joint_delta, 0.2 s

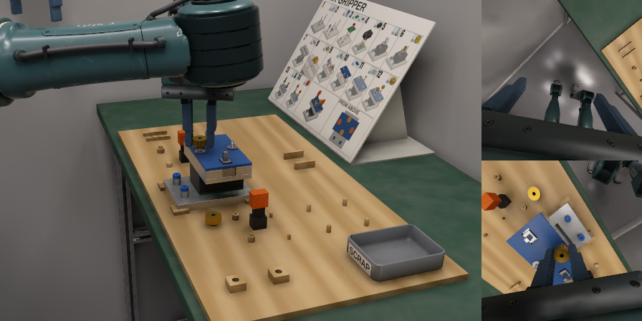R joints 104 62 -104 109 -84 86 -164, 431 -288 112, 0 0 -100, -51 86 0, 23. L joints 116 35 -98 86 -69 98 -128, 489 169 255, 0 0 -100, 0 -100 0, 110. Torso joints 327. Base. Camera -305 -877 484, 75 52 -40, 57 -82 1

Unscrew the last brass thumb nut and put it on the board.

R520499516497520529511492 L500501500501500500500500 B500500500
